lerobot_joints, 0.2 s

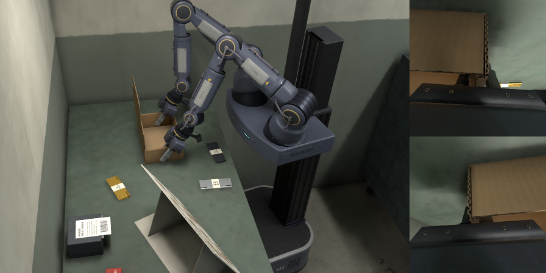R joints 11 49 -9 126 14 -33 -22, 445 -279 26, 52 -10 -85, 20 98 1, 10. L joints -57 78 -36 103 -10 -12 45, 504 -48 29, 55 -12 -83, 22 98 1, 26. Torso joints 578. Base. Camera 977 1318 1307, -34 -70 -63, -91 41 4
{"right_j1.pos": 10.6, "right_j2.pos": 49.0, "right_j3.pos": -9.0, "right_j4.pos": 125.9, "right_j5.pos": 13.7, "right_j6.pos": -32.9, "right_j7.pos": -22.1, "right_grip.pos": 9, "left_j1.pos": -57.4, "left_j2.pos": 77.9, "left_j3.pos": -36.0, "left_j4.pos": 102.7, "left_j5.pos": -10.3, "left_j6.pos": -11.6, "left_j7.pos": 44.8, "left_grip.pos": 24, "t1.pos": 578.1, "forward.pos": 0.0, "left.pos": 0.0, "turn_left.pos": 0.0}

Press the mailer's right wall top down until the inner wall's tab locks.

{"right_j1.pos": 10.9, "right_j2.pos": 49.6, "right_j3.pos": -8.6, "right_j4.pos": 126.2, "right_j5.pos": 13.1, "right_j6.pos": -35.1, "right_j7.pos": -21.7, "right_grip.pos": 8, "left_j1.pos": -57.8, "left_j2.pos": 78.2, "left_j3.pos": -36.4, "left_j4.pos": 102.8, "left_j5.pos": -9.9, "left_j6.pos": -12.2, "left_j7.pos": 44.9, "left_grip.pos": 24, "t1.pos": 577.2, "forward.pos": 0.1, "left.pos": 0.0, "turn_left.pos": 0.0}
